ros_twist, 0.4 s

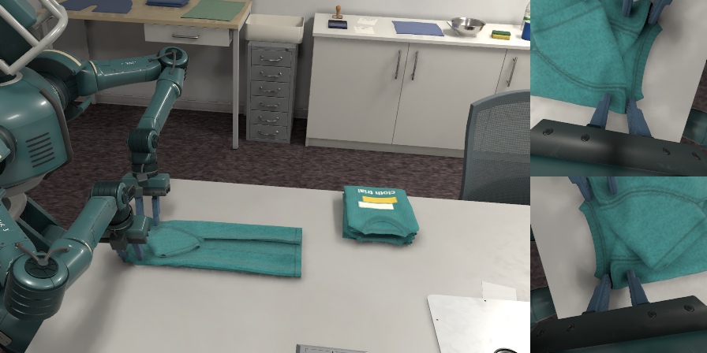R 303 -66 748, 6 27 -96, 100 1 6, 28. L 304 74 747, 7 -26 -96, -100 0 -7, 28. Base. Camera 674 -1024 1559, -6 86 -51, 100 9 3

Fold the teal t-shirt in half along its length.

right_twist: {linear: {x: 0.016, y: -0.001, z: 0.001}, angular: {x: 0.01, y: -0.02, z: 0.00}}
right_gripper: {position: 0.016}
left_twist: {linear: {x: 0.013, y: 0.000, z: 0.000}, angular: {x: 0.00, y: -0.01, z: 0.00}}
left_gripper: {position: 0.016}
cmd_vel: {linear: {x: 0.000, y: 0.000}, angular: {z: 0.000}}
